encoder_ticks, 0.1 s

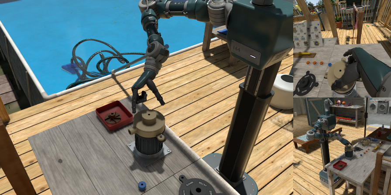R joints 67 68 -89 130 26 -39 115, 483 -81 230, 13 68 -72, 98 -19 0, 70, tips 15 -11 123, 15 105 124, 6 43 75, -10 40 65, -21 39 60. Torso joints 781. Base. Camera 907 528 856, -44 -65 -62, -82 57 0
2811,2823,1032,3526,2346,1608,3351,70,15,-11,123,15,105,124,6,43,75,-10,40,65,-21,39,60,781,0,0,2048

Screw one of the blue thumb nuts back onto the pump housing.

2842,2800,1032,3526,2381,1570,3323,64,15,-9,124,15,96,126,6,43,75,-10,40,66,-22,39,60,781,0,0,2048
